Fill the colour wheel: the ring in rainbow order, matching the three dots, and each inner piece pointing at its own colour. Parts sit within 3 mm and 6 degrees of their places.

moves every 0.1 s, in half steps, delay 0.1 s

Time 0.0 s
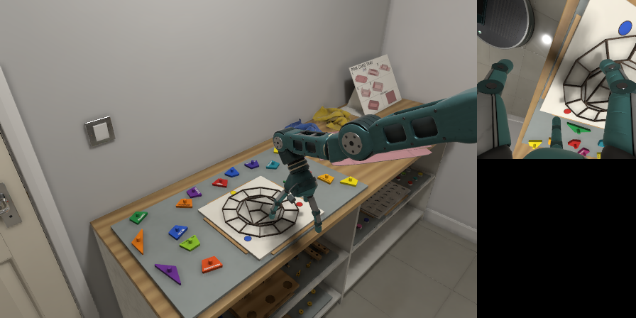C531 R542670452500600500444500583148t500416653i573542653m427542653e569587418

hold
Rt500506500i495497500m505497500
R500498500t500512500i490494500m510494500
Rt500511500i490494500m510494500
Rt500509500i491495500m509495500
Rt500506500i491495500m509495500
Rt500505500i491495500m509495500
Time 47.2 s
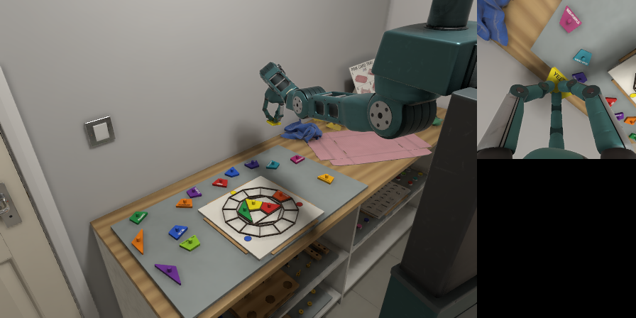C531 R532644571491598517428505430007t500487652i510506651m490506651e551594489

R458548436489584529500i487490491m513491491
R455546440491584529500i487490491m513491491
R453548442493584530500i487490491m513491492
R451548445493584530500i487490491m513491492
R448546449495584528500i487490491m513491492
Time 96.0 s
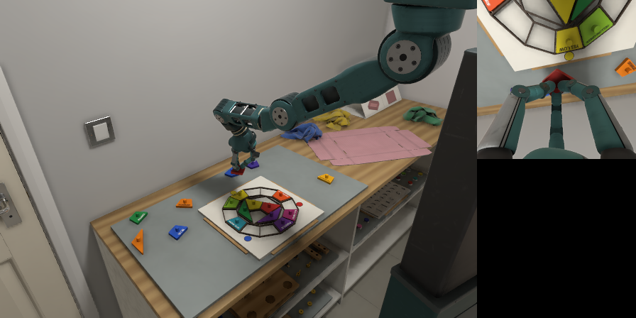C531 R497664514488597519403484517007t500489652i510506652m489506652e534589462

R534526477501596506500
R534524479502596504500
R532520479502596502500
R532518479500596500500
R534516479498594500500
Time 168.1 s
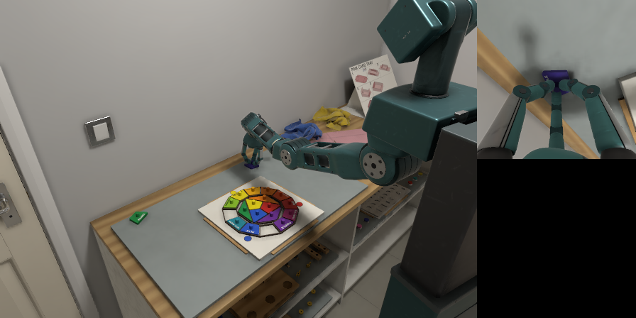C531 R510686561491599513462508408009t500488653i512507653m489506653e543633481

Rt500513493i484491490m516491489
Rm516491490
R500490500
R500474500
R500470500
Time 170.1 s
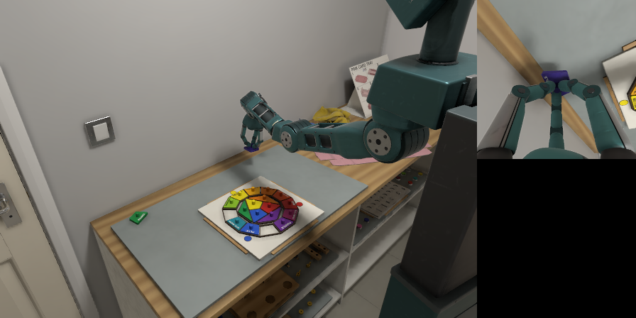C531 R510662561491599513462508408007t500489652i511506652m490506652e543614481

R500460500e502458500
R500458500e500458500
R500458500e502458500
R500454500e500456500
R500458500e502456500
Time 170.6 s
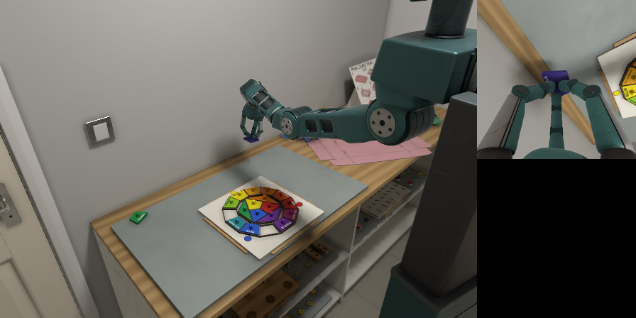C531 R510651561491599513462508408007t500489652i511506652m490506652e543603481

R500456500e502456500
R500456500e500456500
R500458500e500458500
R500458500e500458500
R500458500e502458500
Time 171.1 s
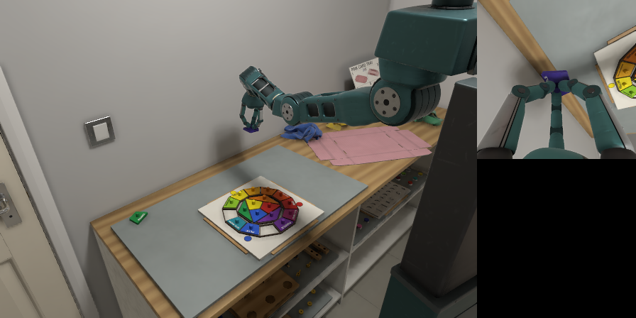C531 R510640561491599513462508408007t500489652i511506652m490506652e543592481

R500458500e502458500
R500458500e502458500
R500458500e502458500
R500458500e500458500
R500460498e502460500
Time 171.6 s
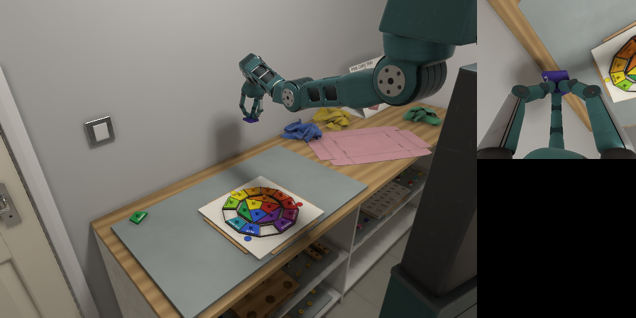C531 R509629561490599513462508408007t500489652i511506652m490506652e543581481

R500462500e502458500
R500466500e502458500
R502474500e502466500
R502484500e502480500
R500496500
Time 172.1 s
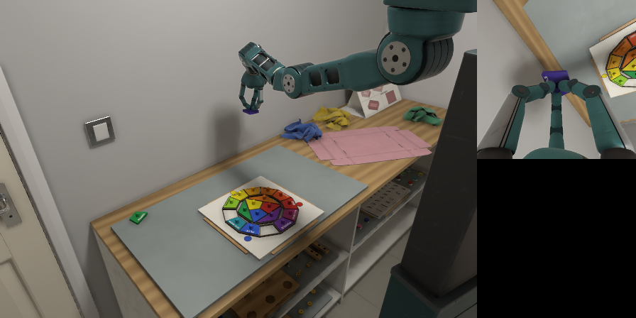C531 R510621561491599513462508408007t500489652i511506652m490506652e543572481

hold
hold
hold
hold
R501510490496508504500
R500526480489520505500
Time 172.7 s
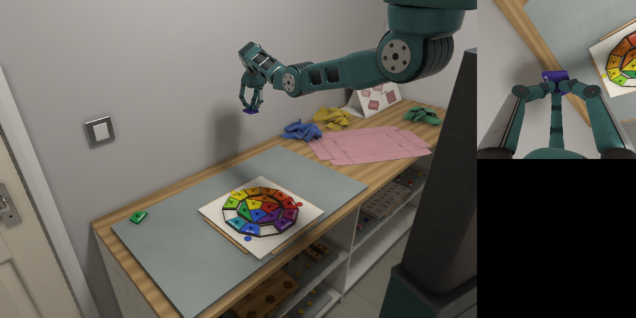C531 R509622561490599513462508408007t500489652i511506652m490506652e543572481

R499544464483538511500
R497552449479554514500
R498562436476566518500
R498564430476572520500
R501566426480576524500
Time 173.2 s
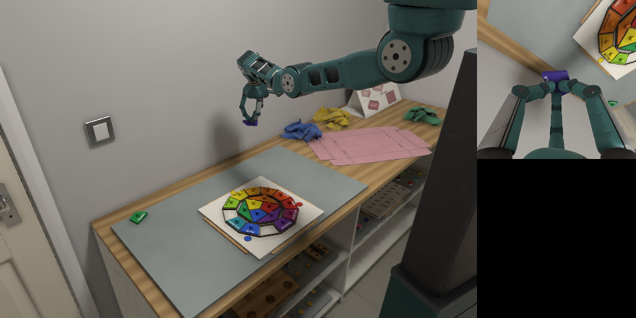C531 R509635549481598502427487433007t500489652i511506652m490506652e543576479

R501562426482576526500
R501562428486572527500
R500558430488570527500
R498558430491568527500
R498556430495568528500
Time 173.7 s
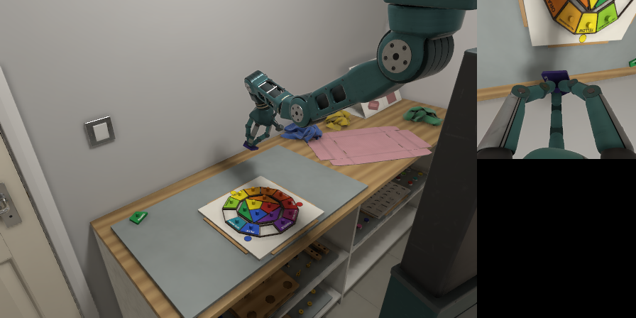C531 R509651530461592508408462494007t500489652i511506652m490506652e551598467

R499552428498570524500
R499550424498570522500
R497546421500572520500
R497542417501572516500
R500534416497574512500
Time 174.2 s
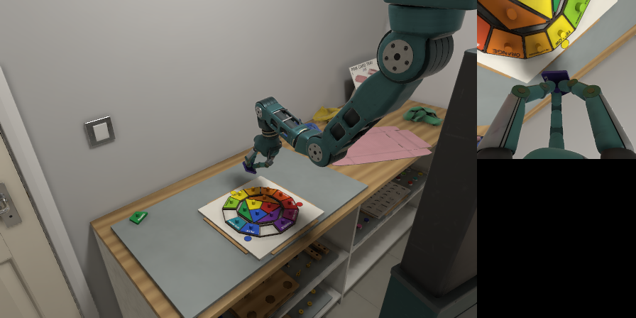C531 R508663511457583534431445547007t500489652i511506652m490506652e561616444

R502528414495574510500
R502522414491576507500
R504518412488576505500
R504514412482574504500
R508512412478574502500
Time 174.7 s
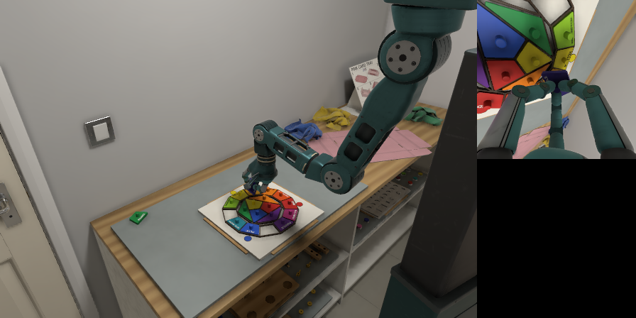C531 R510670488481584550479446582007t500489652i511506652m490506652e566622430

R510508413470574501500
R514504413464574503500
R518504413456570502500
R524508416449566503500
R524516432447556505500
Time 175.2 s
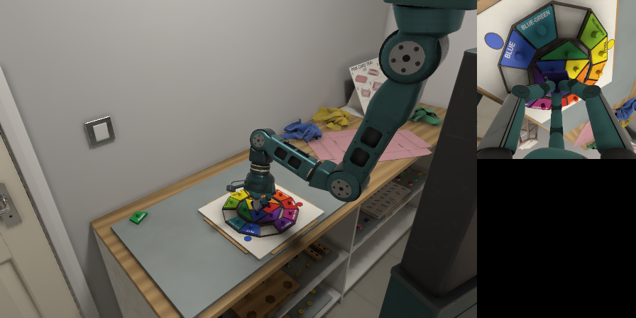C531 R514672465507597525536474590007t500489652i511506652m490506652e569623426

R523524448449546507500
R519528468461532507500
R512528483475518506500
R505518492488508503500
hold
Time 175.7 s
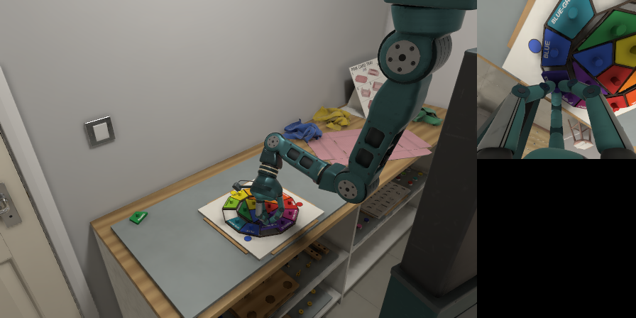C531 R519678454504599489563506578007t500489652i511506652m490506652e573624426

R500500500
hold
hold
R502506502
R502514502498500502500
R502516500
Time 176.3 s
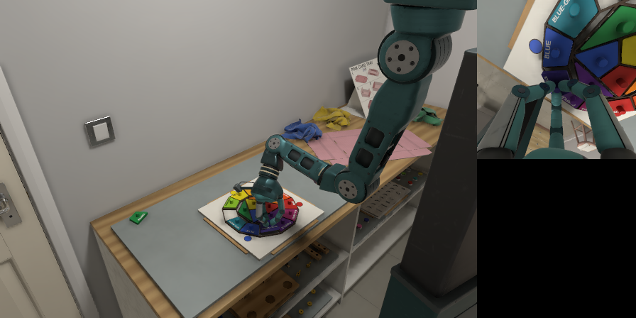C531 R519679454504599489563506577007t500489652i511506652m490506652e573624426

R500512500t500509495i488493493m512494493
R500510500t500503499i496497498m504498498
R500510500t500499500i501500500m499500500
R500508500t500499500i501501500
Rt500498500i501501500m499501500
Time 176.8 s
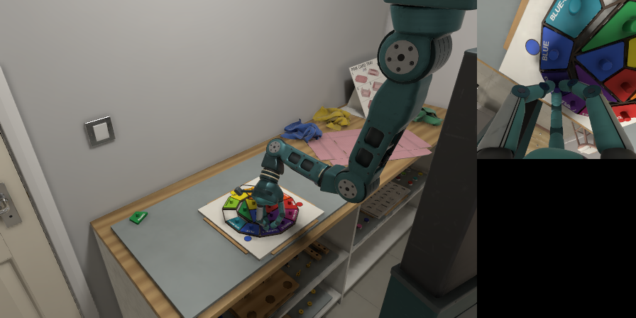C531 R519682454504599488563507577010t500487652i512507652m489507652e573624426

R500502500t500498500i502501500m498501500
Rt500495500i504503500m495503500
Rt500495500
Rt500496500
R500498500
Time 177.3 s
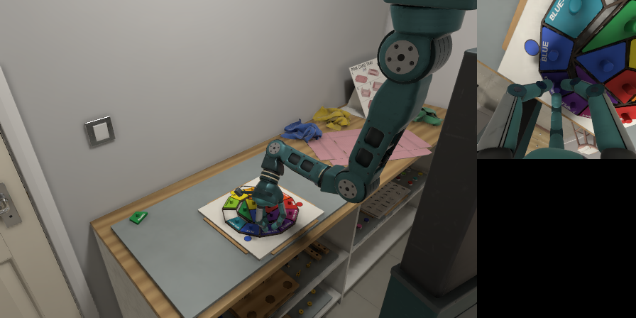C531 R519683454504599488563507577020t500482652i516509652m484509652e573624426

R500484500t500499500
R500468500
R500454500
R500450500
R500466500
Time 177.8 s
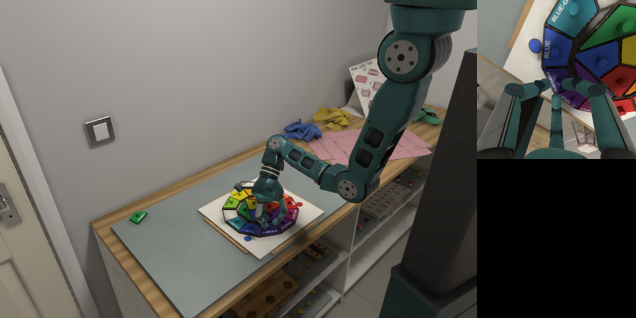C531 R519676454503599488563507577023t500480652i517510652m483510652e573624426

hold
hold
hold
R500500500 B497500502
B489500506
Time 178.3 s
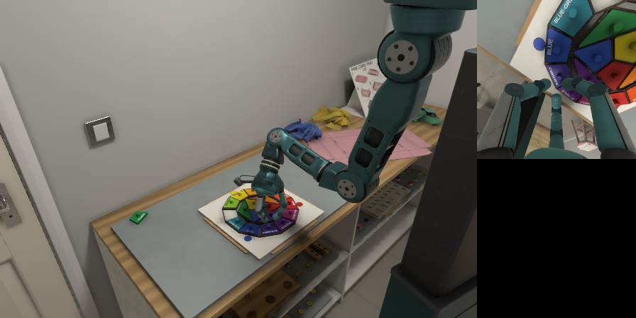C531 R519673453504599488563507577023t500480652i517510652m483510652e573623426

B477500512
B465499520
B454499528
B445498532
B438498534
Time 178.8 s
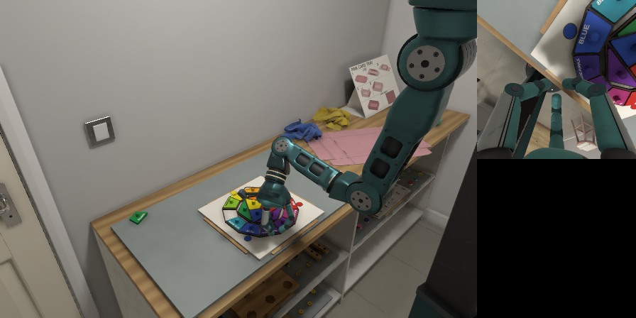C531 R524673432505599488558507581023t500480652i517510652m483510652e580623408

B433497537
R500500500 B431497537
B431497536
B434497533
B439498531
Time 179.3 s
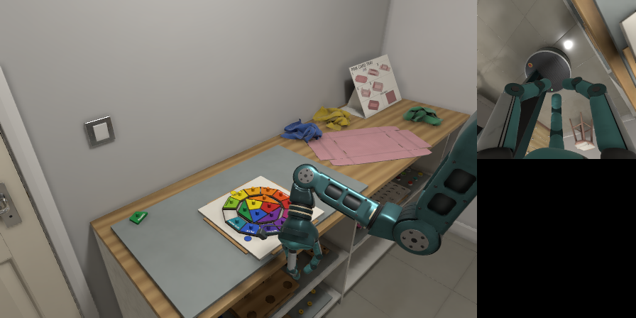C531 R536673396506599489548507588023t500480652i517510652m483510652e592623382

B447498527
B456498522
B466499517
R497502506 B478499509
hold
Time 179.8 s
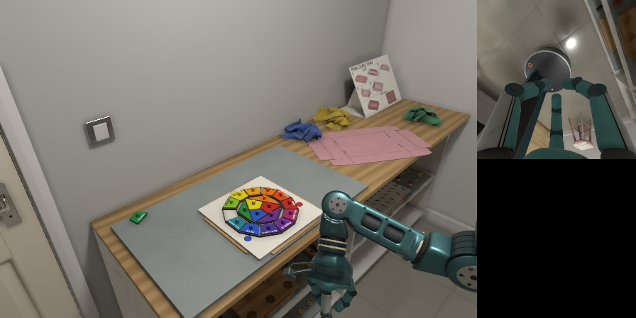C531 R548673370507599490540507591023t500480652i517510652m483510652e607623359

B505499505
B518499511
B530500522
R496502504 B540501533
B550501540
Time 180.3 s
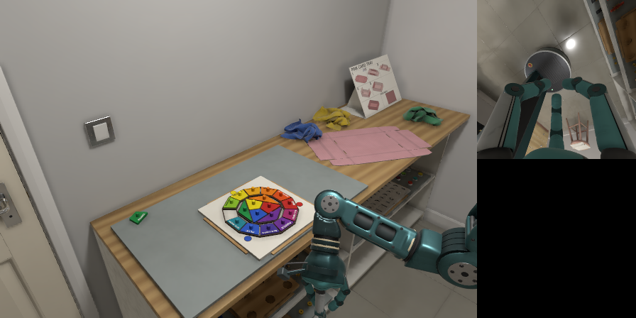C531 R540673372507599490535507593023t500480652i517510652m483510652e600623364

B558502543
B564502548
B567503551
B569503551
B568503551
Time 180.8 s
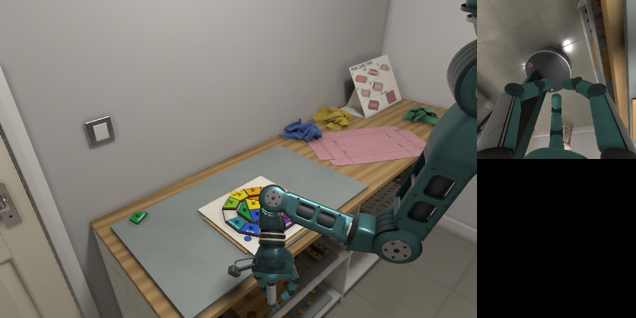C531 R511673379509599491520507598023t500480652i517510652m483510652e571623380

B564503547
B558503543
B550502537
B540502529
B529501521
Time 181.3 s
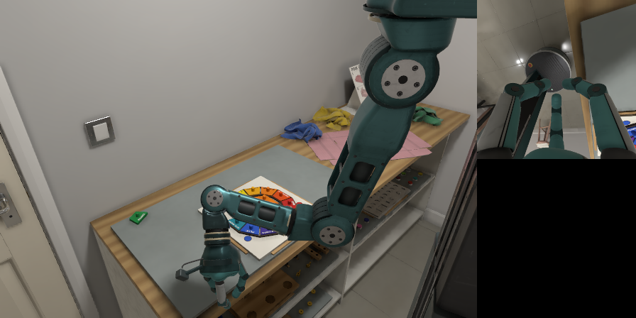C531 R485673380511599492505507600023t500480652i517510652m483510652e545623390

B517501512
hold
hold
hold
hold
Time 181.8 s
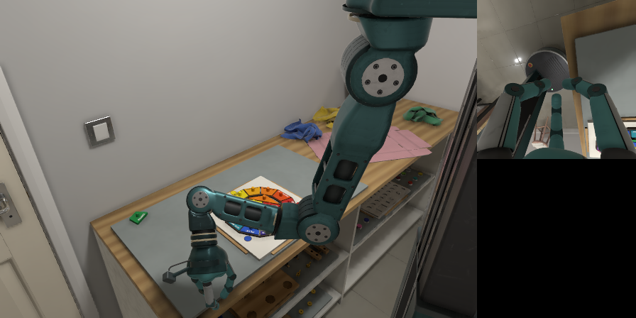C531 R482673379510599493503507600023t500480652i517510652m483510652e541623391

hold
hold
hold
hold
hold
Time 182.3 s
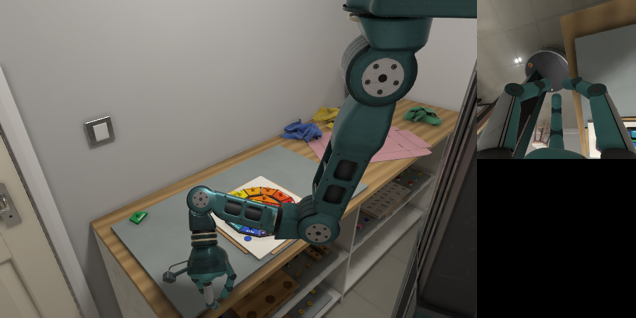C531 R481673380510599492503507600023t500480652i517510652m483510652e541623391

R493486509500506502500 B500500500
R482470520498512504500
R466452539498522504500
R453438554495530506500
R444428569495536506500
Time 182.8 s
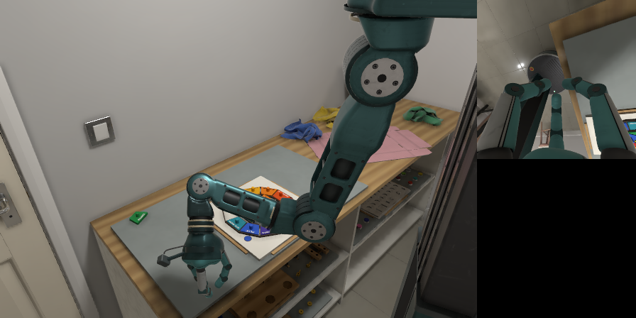C531 R475664387506599489517510598023t500480652i517510652m483510652e537622394

R441422575495538506500
R441422579497538506500
R440422581497538506500
R442422581498536504500
R440422581498534504500
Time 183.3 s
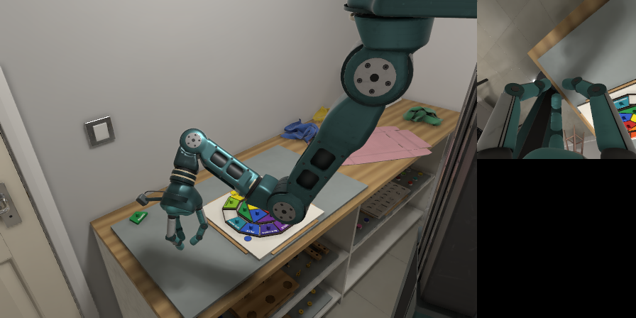C531 R459644407497599485548514586023t500480652i517510652m483510652e523616404

R440422581498534504500
R440422581498536504500
R442422581498536504500
R440422581497534506500
R440422581497534506500
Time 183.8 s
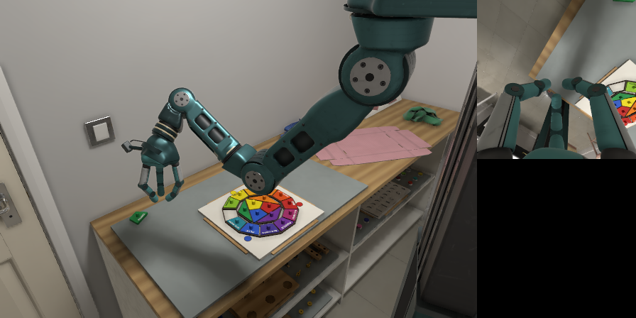C531 R443623428489598484572519567023t500480652i517510652m483510652e510604418

R442424581499534506500
R442424581499536506500
R440426581499536506500
R440424581501536506500
R441426579501534506500
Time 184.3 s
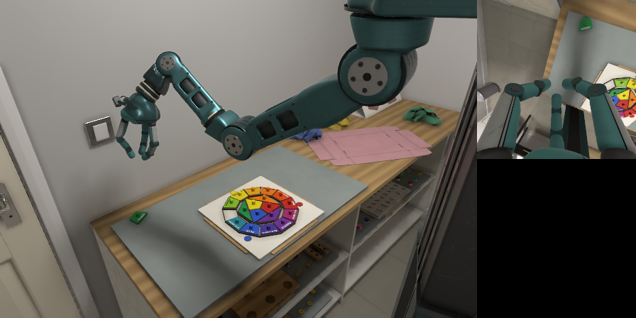C531 R427604448480597488588523541023t500480652i517510652m483510652e499586430

R441426579501536506500
R443428577501536506500
R443430575501534506500
R445434571503532506500
R452442562504528504500
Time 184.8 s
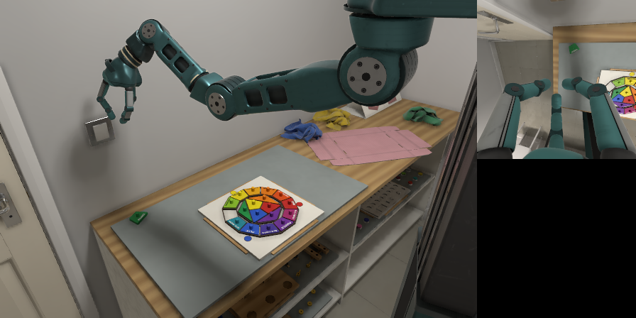C531 R412585468473596495595527512023t500480652i517510652m483510652e492562438

R461454549504522504500
R471468534502516504500
R482480520502510502500
R491490511
hold
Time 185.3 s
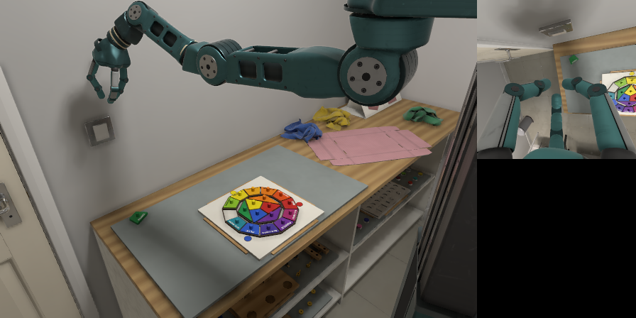C531 R405577477471596499596529500023t500480652i517510652m483510652e489546439

hold
hold
R500502498
R500508498e500512498
R500514498
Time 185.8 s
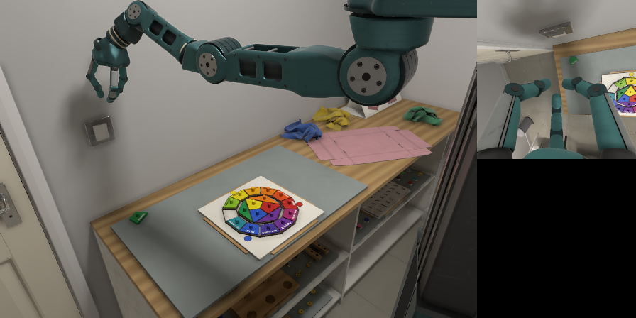C531 R405578477471596500596529500023t500480652i517510652m483510652e489547439

R500522500e500524500
R500528500e500530500
R500538500e500540500
R500540500e500542500
R500548500e500548500
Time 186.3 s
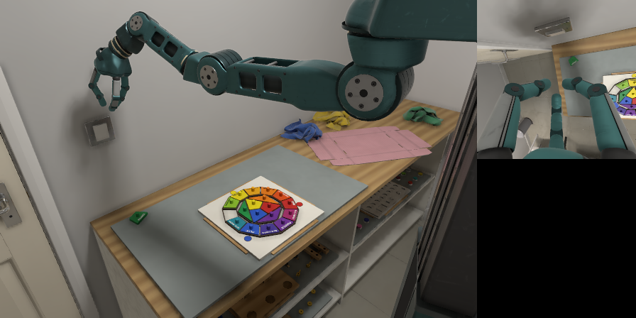C531 R405586477471596500596529501023t500480652i517510652m483510652e489556439

R500554500e500552500
R500560500e500558500
R500556500e500556500
R500552500e500552500
R500544500e500546500
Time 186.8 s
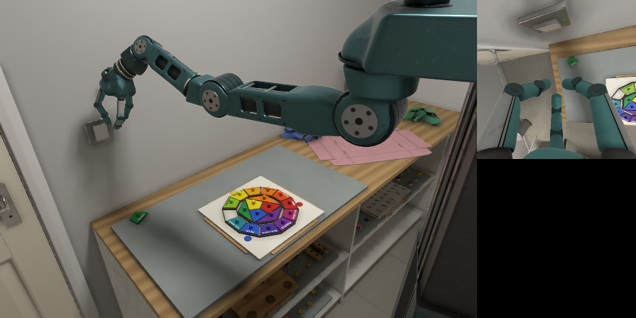C531 R405600477471596500596529501023t500480652i517510652m483510652e489569439

R500548500e500548500
R500546500e500548500
R500548500e500550500
R500546500e500548500
R500548500e500548500
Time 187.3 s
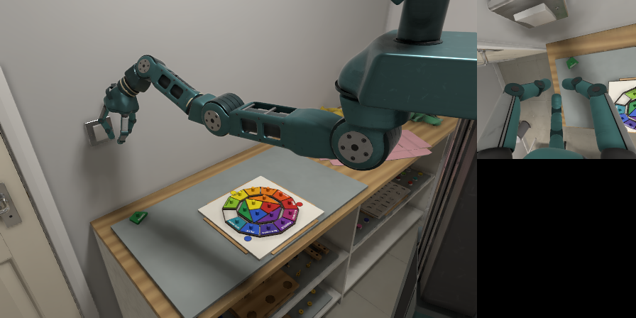C531 R405613477471596500596529501023t500480652i517510652m483510652e489582439

R500548500e500548500
R500548500e500550500
R500544500e500548500
R500546500e500548500
R500546500e500548500
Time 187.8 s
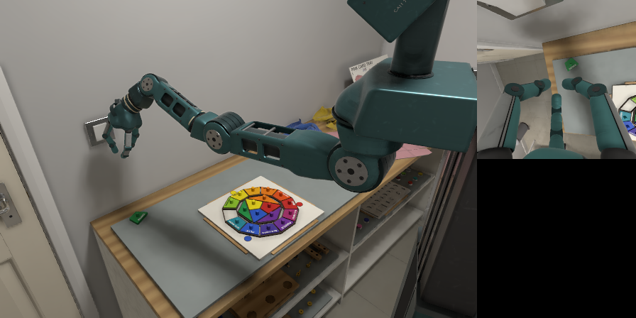C531 R405625477471596500596529500023t500480652i517510652m483510652e489594439

R500548500e500548500
R500548500e500548500
R500548500e500548500
R500546500e500548500
R500548500e500550500
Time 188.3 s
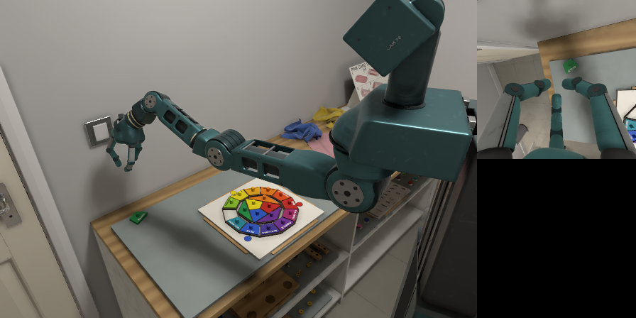C531 R405636477471596500596529501023t500480652i517510652m483510652e489604439

R500548500e500548500
R500548500e500550500
R500546500e500548500
R500546500e500548500
R500548500e500548500
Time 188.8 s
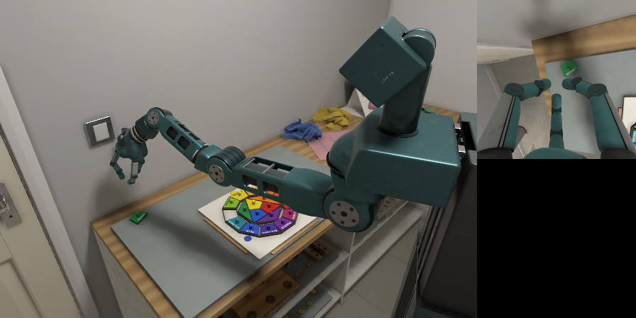C531 R405650477471596500596529501023t500480652i517510652m483510652e489619439

R500550500e500550500
R500550500e500550500
R500546500e500548500
R500540500e500544500
R500536500e500540500
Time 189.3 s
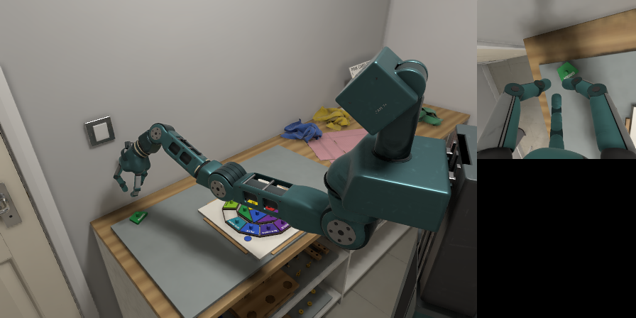C531 R405662477471596500596529501023t500480652i517510652m483510652e489631439

R500528500e500530500
R500522500
R500514500e500514498
hold
hold
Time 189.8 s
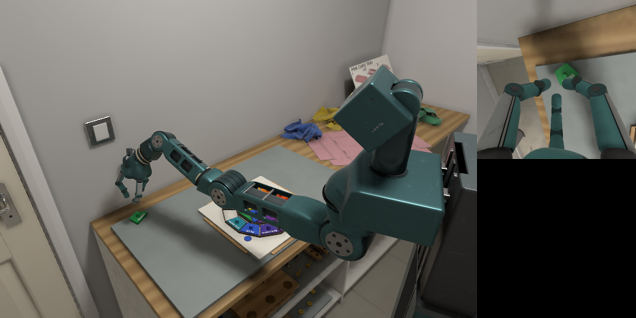C531 R405667477471596500596529500023t500480652i517510652m483510652e489637439

hold
hold
R500530502
R500558504
R500578504500502500500
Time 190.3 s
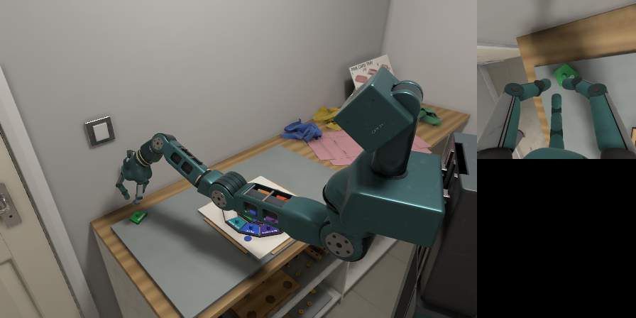C531 R405673477471596500596529501023t500480652i517510652m483510652e489640439

R498574504t500503500i498499500m502499500
R500560500t500505500i496498500m504498500
R500536498
R500518500t500505500i496498500m504497500
R500508500t500505500i496498500m504497500
